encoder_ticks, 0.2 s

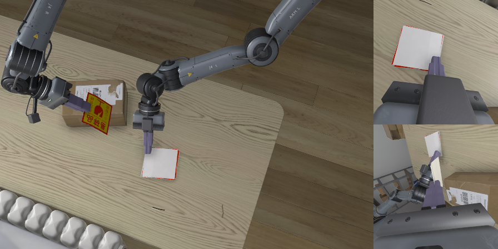R joints 96 30 -134 43 -53 80 -78, 599 -295 201, -20 71 -67, 18 -65 -74, 0. L joints 40 -16 -75 47 33 -70 58, 590 -118 23, 68 19 -71, 28 -96 0, 0. Torso joints 395. Camera 1074 204 1325, -42 -16 -89, -36 93 0
3137,2393,527,2533,1447,2959,1161,0,2503,1864,1194,2587,2418,1249,2706,0,395

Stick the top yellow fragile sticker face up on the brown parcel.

3153,2485,534,2630,1426,2945,1112,0,2503,1864,1193,2587,2419,1249,2707,0,395
